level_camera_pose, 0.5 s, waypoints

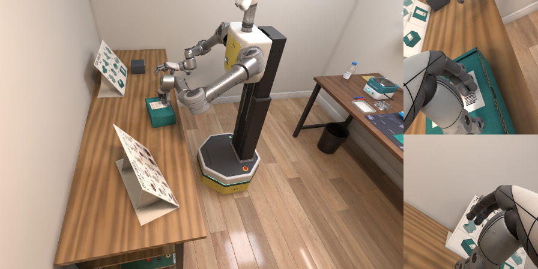R -239 846 1468, -65 74 -15, -73 -67 -15, 69, tips 12 8 134, 25 93 135, 7 94 135, -11 44 72. L -181 923 1250, 9 99 -12, 50 -15 -85, 44, tips 14 -20 134, 26 -80 135, 7 -81 135, -11 -43 71. Base. Camera 1022, 4 69 72, 100 -6 0
R440712617435574485427433485069t500500500i500500500m500500500r500500500 L455731563509599488550485415044t500500500i500500500m500500500r500500500 B500500500

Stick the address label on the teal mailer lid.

Rt499500500r500500499 L455727562509599488550485415046i500499500m500498500
